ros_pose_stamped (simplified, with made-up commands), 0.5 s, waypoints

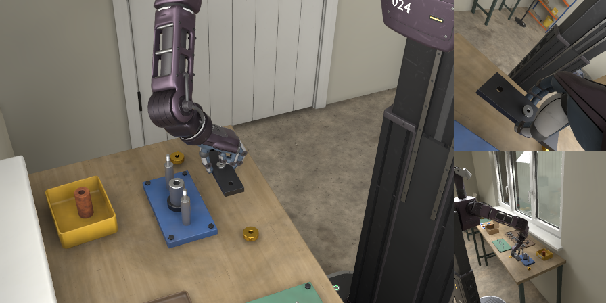R 299 -257 89, 0 0 -100, -93 36 0, 34, tips 13 17 104, 19 63 105, 6 63 105, -8 34 50, -18 33 45. Base. Camera 929 442 939, -51 -55 -65, -73 68 0
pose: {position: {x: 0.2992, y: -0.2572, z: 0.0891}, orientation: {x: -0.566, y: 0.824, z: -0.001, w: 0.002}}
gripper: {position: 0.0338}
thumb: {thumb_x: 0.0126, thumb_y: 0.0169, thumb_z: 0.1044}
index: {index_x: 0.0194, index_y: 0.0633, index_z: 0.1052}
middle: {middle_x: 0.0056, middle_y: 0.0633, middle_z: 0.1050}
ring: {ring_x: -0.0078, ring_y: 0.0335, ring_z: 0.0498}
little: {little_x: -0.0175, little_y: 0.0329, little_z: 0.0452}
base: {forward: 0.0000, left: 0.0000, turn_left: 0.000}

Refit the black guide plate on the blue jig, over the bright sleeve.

pose: {position: {x: 0.3613, y: -0.2784, z: 0.1289}, orientation: {x: -0.562, y: 0.827, z: 0.000, w: 0.002}}
gripper: {position: 0.0192}
thumb: {thumb_x: 0.0165, thumb_y: 0.0516, thumb_z: 0.0902}
index: {index_x: 0.0176, index_y: 0.0426, index_z: 0.0993}
middle: {middle_x: 0.0048, middle_y: 0.0452, middle_z: 0.0987}
ring: {ring_x: -0.0079, ring_y: 0.0336, ring_z: 0.0490}
little: {little_x: -0.0175, little_y: 0.0339, little_z: 0.0432}
base: {forward: -0.0004, left: 0.0000, turn_left: 0.000}
